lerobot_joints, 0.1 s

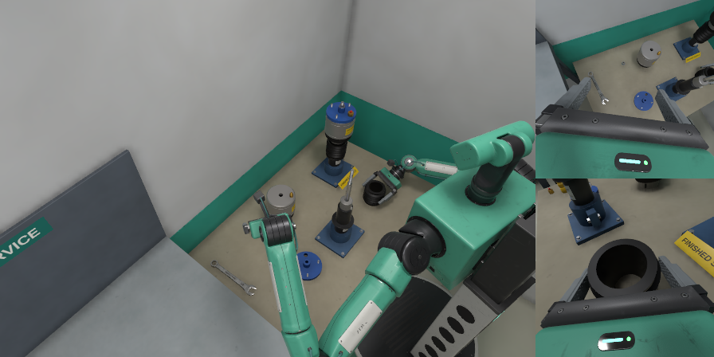R joints 14 42 -37 99 -81 53 -73, 492 -135 673, 9 87 -49, 99 -11 0, 110. L joints -43 69 83 127 -81 88 2, 392 510 1106, 64 -20 -74, -31 -95 0, 110. Torso joints 557. Base. Camera -193 844 2091, 56 -34 -76, -55 -83 -4
{"right_j1.pos": 13.8, "right_j2.pos": 41.9, "right_j3.pos": -37.3, "right_j4.pos": 99.0, "right_j5.pos": -81.4, "right_j6.pos": 53.3, "right_j7.pos": -73.3, "right_grip.pos": 100, "left_j1.pos": -43.0, "left_j2.pos": 68.7, "left_j3.pos": 83.4, "left_j4.pos": 126.5, "left_j5.pos": -80.9, "left_j6.pos": 87.7, "left_j7.pos": 1.6, "left_grip.pos": 100, "t1.pos": 557.1, "forward.pos": 0.0, "left.pos": 0.0, "turn_left.pos": 0.0}

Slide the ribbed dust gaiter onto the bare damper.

{"right_j1.pos": 13.9, "right_j2.pos": 41.9, "right_j3.pos": -37.4, "right_j4.pos": 98.9, "right_j5.pos": -81.5, "right_j6.pos": 53.4, "right_j7.pos": -73.1, "right_grip.pos": 83, "left_j1.pos": -43.0, "left_j2.pos": 68.7, "left_j3.pos": 83.4, "left_j4.pos": 126.5, "left_j5.pos": -80.9, "left_j6.pos": 87.7, "left_j7.pos": 1.6, "left_grip.pos": 100, "t1.pos": 557.1, "forward.pos": 0.0, "left.pos": 0.1, "turn_left.pos": 0.0}
